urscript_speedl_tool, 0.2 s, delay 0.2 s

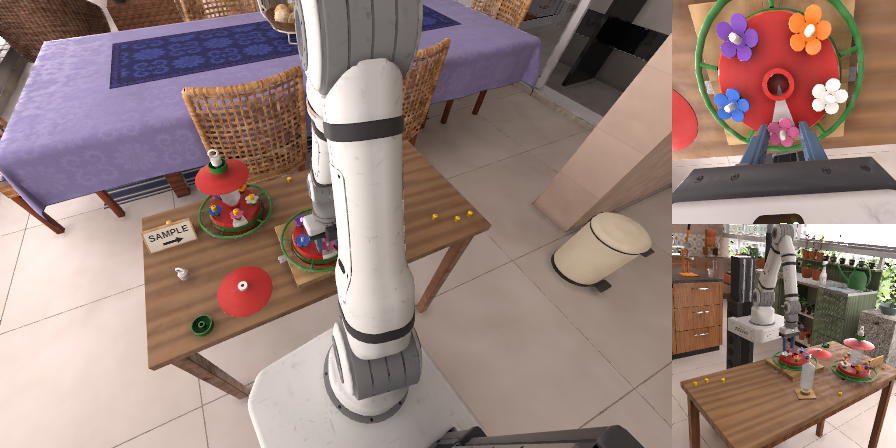R -22 654 443, 0 100 0, 91 0 41, 40. Base. Head -31 52. Camera 740, 0 79 62, 100 0 0

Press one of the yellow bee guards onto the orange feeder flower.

speedl(in_tool([0.005, 0.002, -0.074, 0.00, 0.00, 0.00]), a=5)
rq_move(137)
set_base([0.000, 0.000, 0.00])
set_head([0.00, 0.00])
